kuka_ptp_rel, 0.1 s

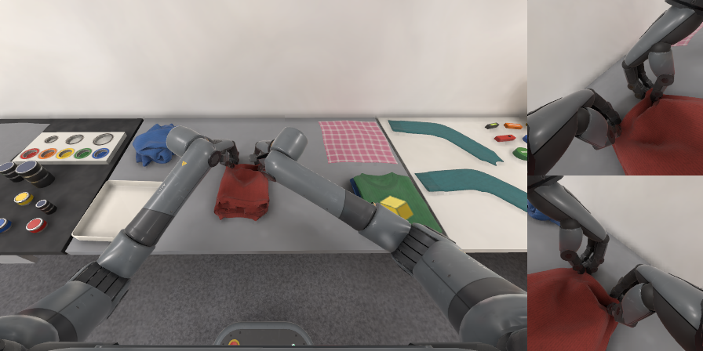R joints 38 26 -49 96 24 -64 49, 615 11 800, 0 17 -99, 96 26 4, 1, tips 18 40 122, 25 58 124, 6 58 124, -13 53 121. L joints 23 23 -23 100 30 -68 16, 622 110 800, 1 -17 -99, -93 36 -7, 0, tips 18 -45 121, 25 -59 125, 6 -57 124, -13 -52 121. Torso joints 583. Base. Head 0 50. Camera 125 0 1334, 64 0 -76, 0 -100 0

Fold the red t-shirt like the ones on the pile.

R: PTP_REL {A1 -0.02, A2 0.17, A3 0.15, A4 0.47, A5 0.07, A6 -0.34, A7 0.02}
R: GRIP(0.0)
L: PTP_REL {A1 -0.04, A2 0.16, A3 0.17, A4 0.43, A5 0.13, A6 -0.33, A7 0.04}
